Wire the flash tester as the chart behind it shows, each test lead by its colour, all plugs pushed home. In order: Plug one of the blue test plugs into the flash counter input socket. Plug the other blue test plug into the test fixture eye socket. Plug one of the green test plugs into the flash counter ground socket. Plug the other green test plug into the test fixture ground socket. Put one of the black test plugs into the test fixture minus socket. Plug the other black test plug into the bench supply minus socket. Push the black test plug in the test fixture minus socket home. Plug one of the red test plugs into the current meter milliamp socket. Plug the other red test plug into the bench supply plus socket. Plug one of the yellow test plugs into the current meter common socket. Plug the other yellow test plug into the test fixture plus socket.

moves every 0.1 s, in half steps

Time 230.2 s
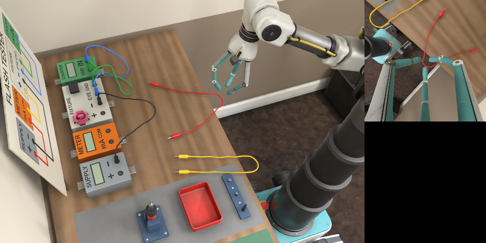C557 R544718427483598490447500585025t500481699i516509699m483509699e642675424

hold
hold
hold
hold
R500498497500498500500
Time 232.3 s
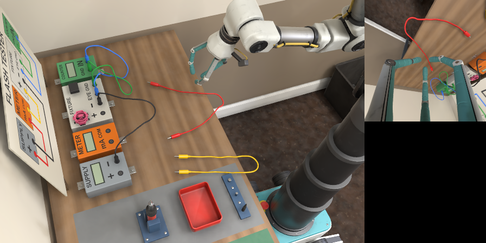C557 R521720440466594510416475452025t500481699i516509699m483509699e633674447

R454498515548406503500e477486555
R455496517549406501500e475484556
R456496512551406498500e474482555
R459496512554406498500e475482554
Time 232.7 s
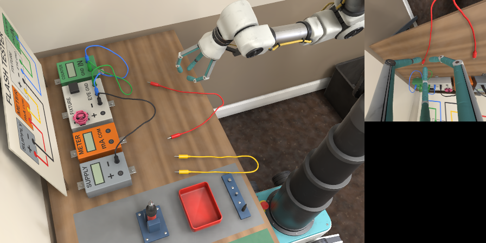C557 R512719443458589516460498408025t500481699i516509699m483509699e628671457

R460494510552408497500e476480552
R461494508552410497500e477478550
R462494507552414497500e477478548
R465496506554420495500e477478545
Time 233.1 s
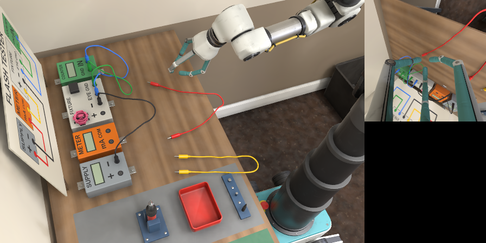C557 R504718445450585519515530406025t500481699i516509699m483509699e624668466

R468496506551424495500e477478540
R472496504548430493500e478478539
R475496504545436493500e481478536
R478496503542442494500e483480532
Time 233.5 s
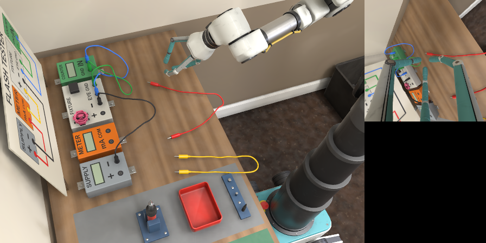C557 R499718447445580521553554434025t500481699i516509699m483509699e619664473

R482496501538448496500e486482529
R484496501534454495500e488484526
R487496500528462496500e489484522
R490496500522470497500e491486518
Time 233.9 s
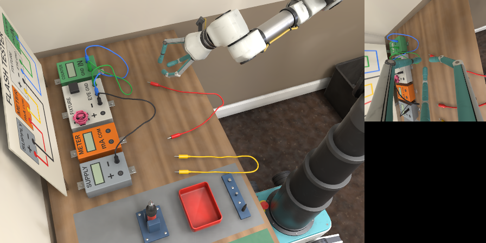C557 R495717447441578521569562464025t500481699i516509699m483509699e616662477

R493498500517478498500e494490515
R496498499511484498500
hold
hold
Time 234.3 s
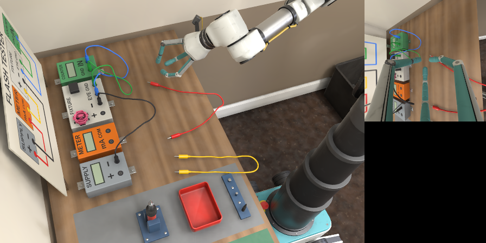C557 R494717447440577521573564474025t500481699i516509699m483509699e615660479

R501498498502500501500
hold
hold
hold
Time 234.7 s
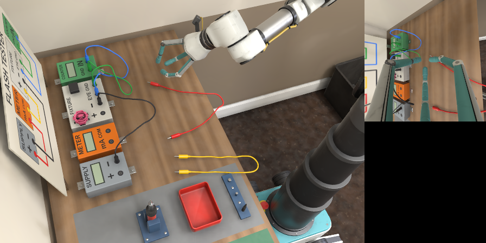C557 R494717448439577521572564475025t500481699i516509699m483509699e615660479

R502532497
R502566497e510514480
R502590497e512520471
R501586498e509520472
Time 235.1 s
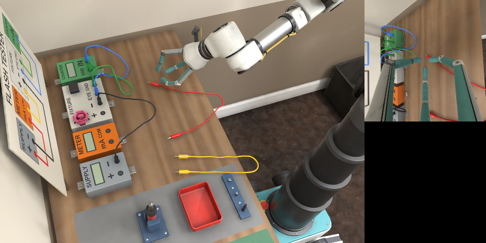C557 R494729447440577522572564475025t500481699i516509699m483509699e616662476

R501558498e505512484
R501526498e502504494
Re499500502
hold
hold
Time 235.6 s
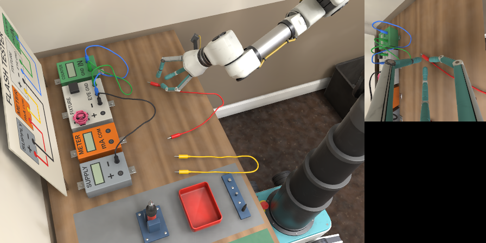C557 R494735447439577521572564475025t500481699i516509699m483509699e617664473

hold
hold
R490508503500498500500
R477518508
R469524512500496500500
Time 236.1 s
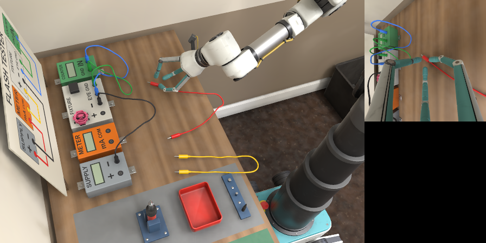C557 R492737448439577521573564475025t500481699i516509699m483509699e615665473

R469526512
R476528509
R484532505
R492532501
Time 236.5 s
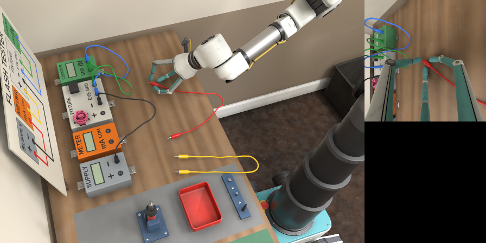C557 R487742450439577520573564476024t500481699i516508699m484508699e611666473

R496528499
R503522500
Rt500505500i497503502m503502502
Ri497504502
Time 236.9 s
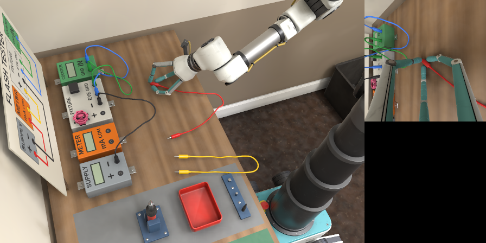C557 R487744450438576520572565476017t500484699i514501698m487502698e611666472

Rt500505500i497505502m503504502
Rt500499500i496504502m504504502
Ri496504502m504504502
Rt500501499i500506501m500506501
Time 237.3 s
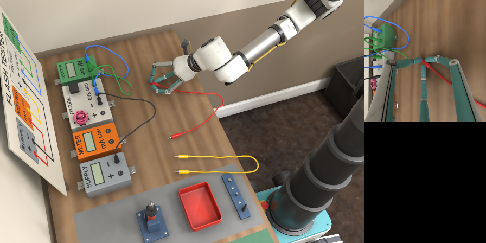C557 R487744450438576520572565476013t500483700i511500698m489500699e611666472

Rt500507498i496504499m504504499
Rt500510497i493502498m508502498
R503506500t500508498
R503500500i493501499m508501499e501500498
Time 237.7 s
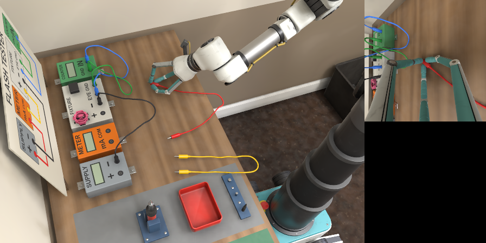C557 R486744450438576520572565476011t500486699i511501698m490501698e611666472

R503494500e502498501
R503488500t500505499i493500498m508500498e502496504
R504478498i492498498m509498497
R504468498
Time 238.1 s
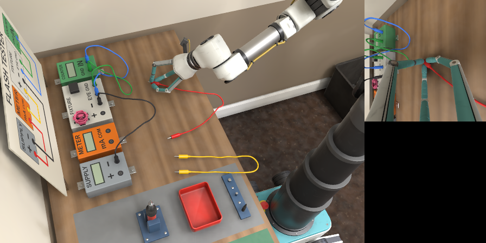C557 R487742450439577520573564476009t500490698i511503698m490503698e611666472

R502470497
R501480498t500501500i491498497
Rm509497497
hold
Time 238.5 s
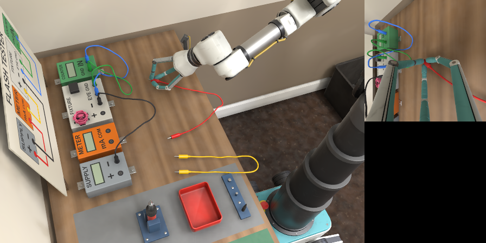C557 R487739450439577520573564476009t500489698i511503698m490502698e611665473

hold
R495470484500494500500
R490440467499488502500t500501500
R484410451499478502500e478470539
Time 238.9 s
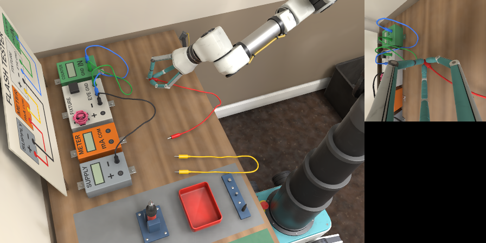C557 R485732447438576517574564479009t500489699i511503698m490502698e610664475

R483398440499472502500
R475400424499468504500
R469414407499468504500
R463444392498468506500i490497497e440500500
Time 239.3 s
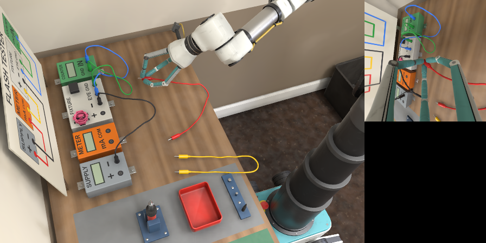C557 R480715431434575504575566494009t500489699i511503698m490502698e602659482

R457470381498468506500i490497496m510497496e437516481
R456488375500466507500e438524466
R456496372500466507500i491498497e440524460
R454506374498468509500t500505499i491499498m509498498
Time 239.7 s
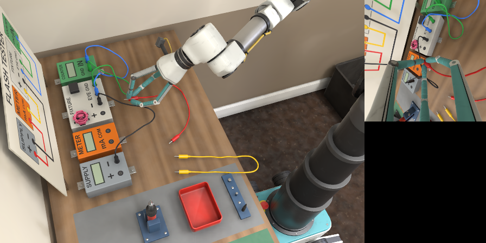C557 R471713408432572490572569509008t500489699i511502698m490502698e590663475

R454518381498468509500
R461546408500470510500
R467572440500472510500t500504499i490497497m510497497
R480584470498480509500e500516477
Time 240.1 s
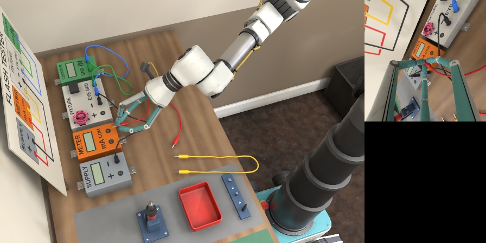C557 R464723391431568477565573521007t500492698i511503699m490503699e582667467

R487576488498488506500e508518476
R495558496
R501536498
R503516500
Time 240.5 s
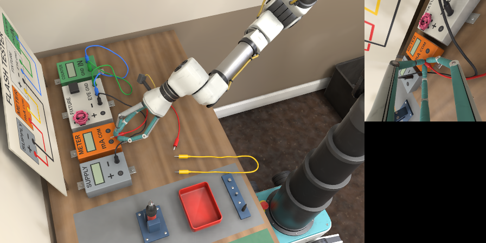C557 R462732390430566474562575523007t500492698i511503699m490503699e584670463

hold
Rm510497497
R501506498
hold
R503506500
R506508499t500501499i493500498m506500498
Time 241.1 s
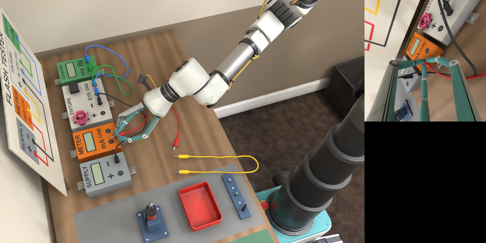C557 R462732390430566474562575523008t500491699i511502699m490502699e584670463

R509512502t500495501i500504500m499504500
R512514501t500492501i504507501m494507501
R513516502t500493501i505509501m494509501
R513514502t500494501i506511502m493511502
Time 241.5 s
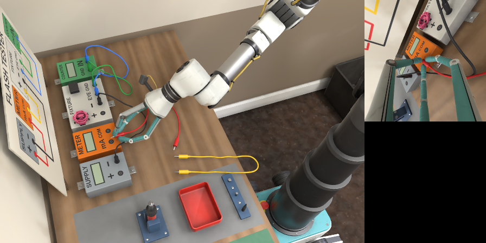C557 R463733390429566474562575523016t500482700i513500697m488503698e585670463

Rt500502500i501509502m498509502
Rt500506498i495500499m505499499
Rt500511497i488493497m511493497
Ri491494497m509494497
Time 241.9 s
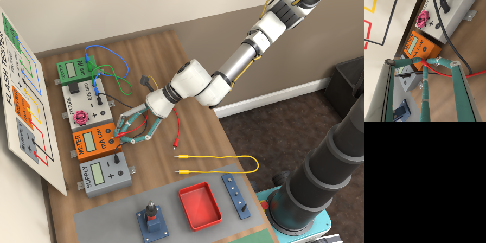C557 R464734391430566474562575523013t500480700i508506698m492505698e585670463

hold
Rt500510497i494496497m505497498
R506502499t500512497i493495497m506496498
R506496499t500513497i492495497m507496498
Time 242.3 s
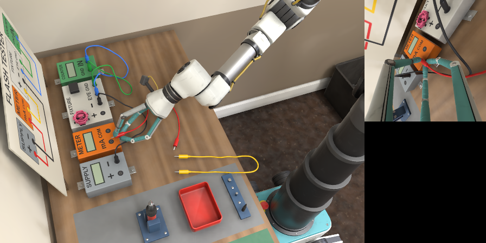C557 R464734391430566474562575523012t500481699i508505698m493504697e585670463

R506488499t500514496i491494496m508495496
R504480501t500514496i489493496m510494496
R503476500500502497500t500514495i489492495m510493495
R500470500496506489500t500514496i488491495m511492495
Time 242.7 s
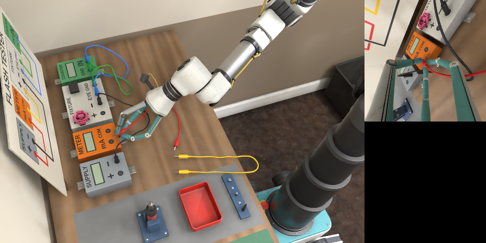C557 R464731391431567474564574522007t500485698i506505697m495504697e585669465

R497466498490512477500t500515495i486490494m513491494
R492466497483520462500
R489468494479526452500e428478496
R486470492479530444500e420482480
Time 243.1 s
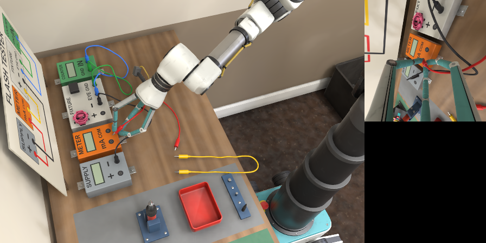C557 R463727391445579475581558505006t500486698i505505697m495505697e576666466

R486470489481534441500
R485472486486536442500
R482474487489538442500t500516495i485489493m514490494
R481478486493540442500
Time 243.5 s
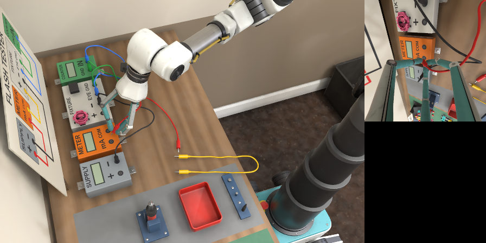C557 R461724389471593476595525480006t500486698i505505697m495504697e560664458

R479482484495540444500
R478484483499542444500
R478486483502542447500
R479488484507538450500
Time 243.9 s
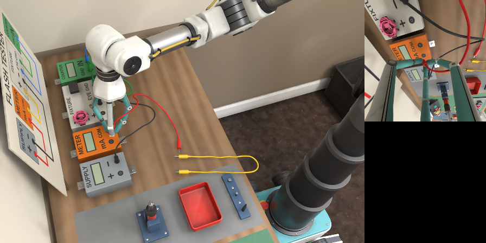C557 R459722386499598480589492455006t500486699i505505697m495505697e544659443

R481492486508534456500
R484494488509530464500
R490494490509524472500
R495496494506514482500
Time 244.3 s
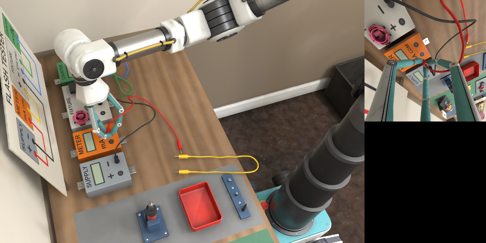C557 R457721384518597483575475439006t500486699i505505697m495505697e532652429

R500496497503506492500
hold
hold
hold
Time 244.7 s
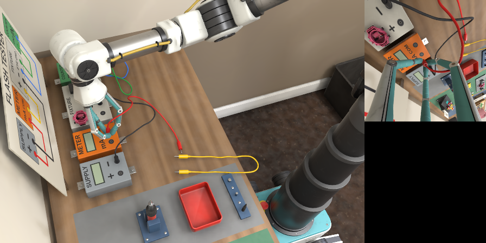C557 R457721384520597484574474438006t500486699i505505697m495505697e530650427

hold
hold
R504496498
R506496499
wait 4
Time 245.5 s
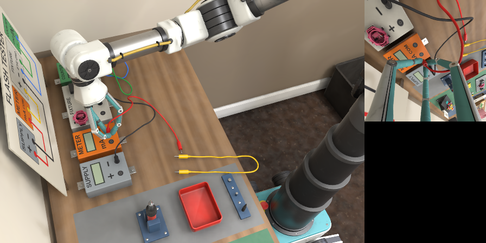C557 R457721384520597484574475438006t500486699i505505697m495505697e530650427

hold
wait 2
R505512496516500499500
R505524494527500500500
R504530491527500500500
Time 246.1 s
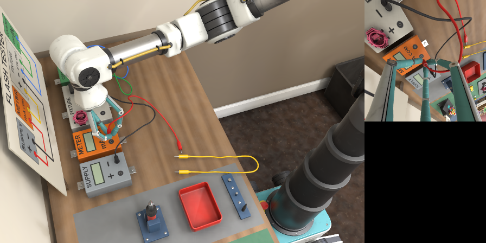C557 R457723384520598491574479436006t500486699i505505697m495505697e529650424

R504526495
R504520501504500501500
R503512502
R502506501
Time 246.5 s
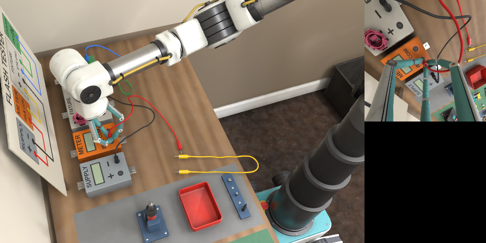C557 R457728385520598497574483435006t500486699i505505697m495505697e529649421

R501504498
R502504497
hold
R503502500
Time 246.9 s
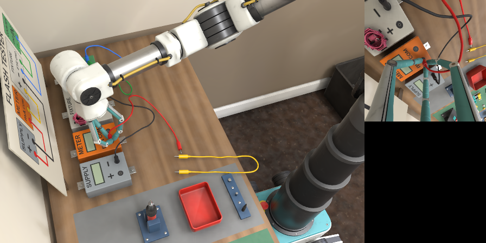C557 R457729384520598497574483435006t500486699i505505697m495505697e529649420

hold
hold
hold
R503504500t500523491i476484487m523484488
R503512500t500526489i473482485m526483485
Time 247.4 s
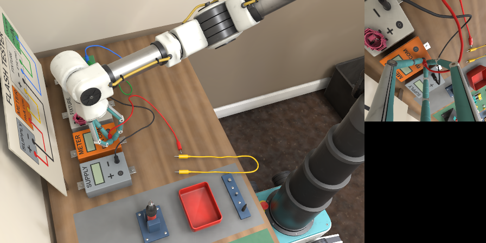C557 R457730384520598497574483435005t500486698i505505697m496505697e529649420

R503516500m527482485
R506514499
R506514499i473481485
R507516500
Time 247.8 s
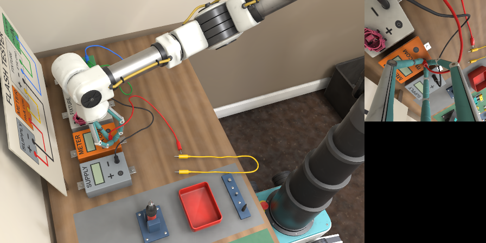C557 R457731385519598497574484435005t500487698i504506697m496505697e529649420

R507516500
R507516500
hold
hold
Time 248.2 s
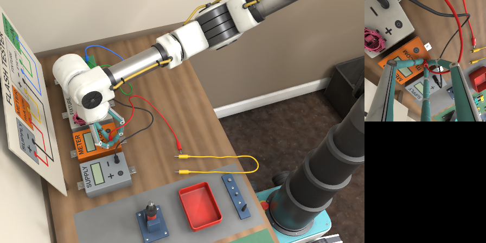C557 R457732385519598497574484435005t500488697i504506697m496506697e529650419

hold
R506506499t500522492i476482487m523483487
R503498500t500511497i489490495m510490495
R503498500t500499501i505499501m495499501
Rt500495502i510502502m489503503
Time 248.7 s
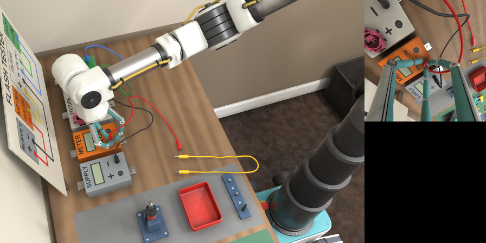C557 R457732385519598497574483435007t500487698i506507698m495506697e529649419

Rt500495502i511502502m488503503
Rt500494502i509503502
Rt500494502i503501501m498501500
R504498498500500503500t500494502i499500500m501500500
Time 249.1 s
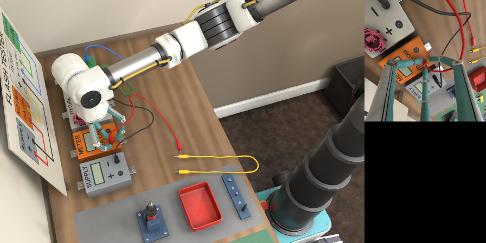C557 R457732385519598497574483435022t500486698i517509700m484509700e529649419

R506484499502500511500t500493502
R507466500503502520500t500493502
R510452503504502528500t500498501e540538550
R512450501504502528500t500503499
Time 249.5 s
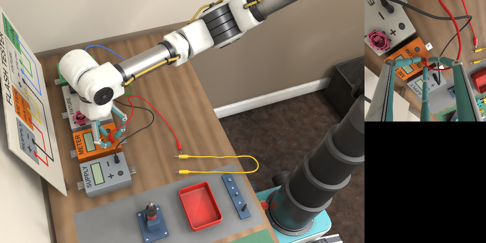C557 R457727385509600499575493434024t500479701i515508700m485509700e534654426

R510466500503500520500
hold
R501494498t500501500
Rt500503500i497499500m503498500
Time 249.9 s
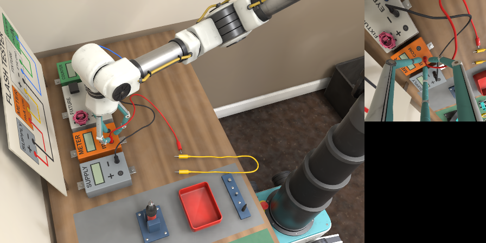C557 R457724385500600500575500434022t500482700i515508700m485509700e537657430

Rt500505500i495498500m505497500
Rt500505500i495498500m505497500
Rt500505500i495497500m505497500
Rt500505500i496497500m505497500
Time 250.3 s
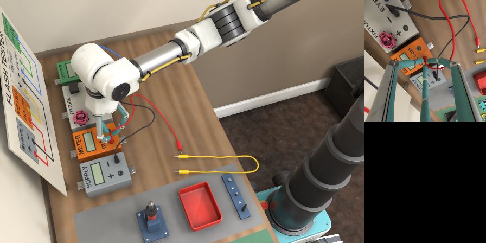C557 R457723385500600500575500434009t500489700i509506700m491505700e537657430

Rt500505500i495497500m505497500
Rt500505500i495497500m505497500
Rt500505500i495497500m506497500
Rt500506500i494497499m507496499
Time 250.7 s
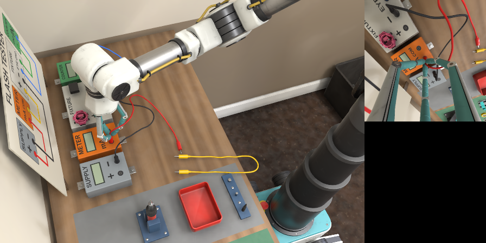C557 R457723385500600500575500434002t500493700i507503701m493503701e537657430

Rt500507499i493496498m504498498
Rt500504498i495498498m506497497
Rt500509496i488493495m513492494
Rt500514494i482490492m519488491
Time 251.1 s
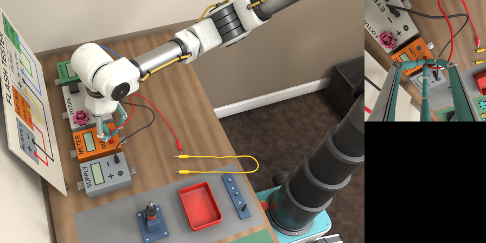C557 R457723385500600500575500434001t500494700i506503701m494504701e537657430

Rt500518493i478488490m523486489
R503500500
R503506500t500517493
R503514500
R506520499
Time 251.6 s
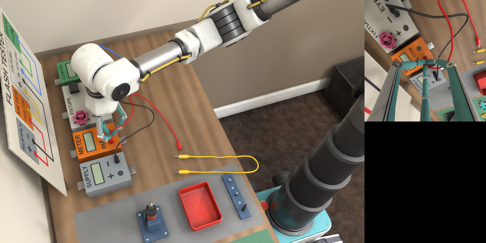C557 R457724385500600500575500434000t500495700i504502700m494504701e537657430

R508526499t500515494i482490491m521487491
R510534500t500510497i489494495m514491495
R510538500
R512544501
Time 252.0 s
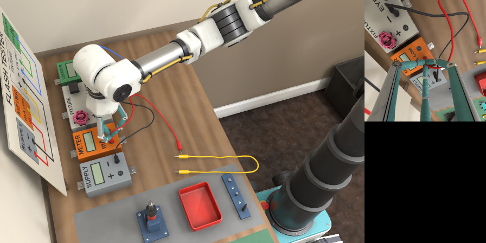C557 R457724385499600499575501434000t500495700i505503700m494504700e537657430

R513546500
R513546500
hold
Rt500512496i485493495m516490495
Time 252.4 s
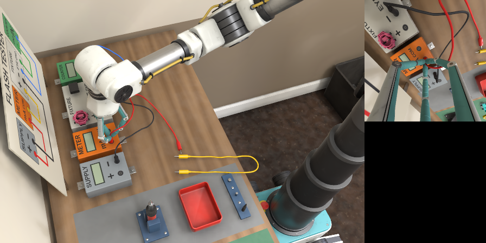C557 R457725385498600499575501434000t500494700i506502700m494504700e538657430

Rt500514496i484492494m517489494
Rt500515495i482491493m519489493
R514542501i481491492m520488492
R516546502t500517494i480490492m521487491
R518548503t500518494i479489491m522486491
R519550502
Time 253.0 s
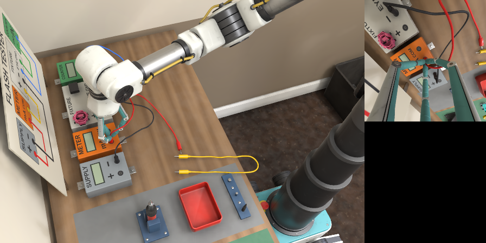C557 R457726385498600499575501434000t500494699i506502699m494504699e538658430

R518548499
R514548498
R513548500
hold
R514548501
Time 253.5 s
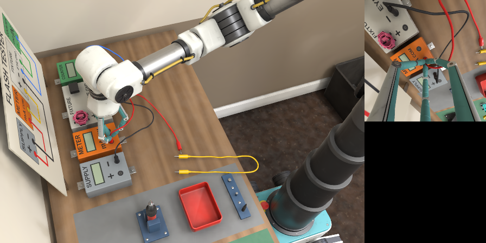C557 R457726385498600499575501434000t500494699i506502699m494504699e538657430

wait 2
R508524499t500527489i467482483m534480483
R503502500
R503500500t500518492i477488488m524486488
Rt500499498i497500497m504497497
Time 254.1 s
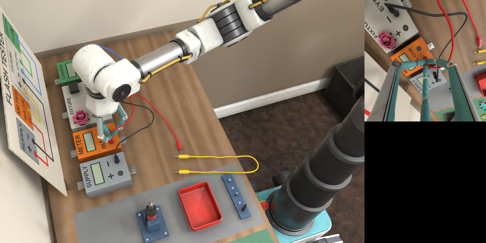C557 R457724385500600500575500434000t500494699i505502699m495504699e537657430

Rt500486500i511508500m489505500
Rt500484501i514510501m487507501
Ri514510502m486508502
Rt500497500m495503500
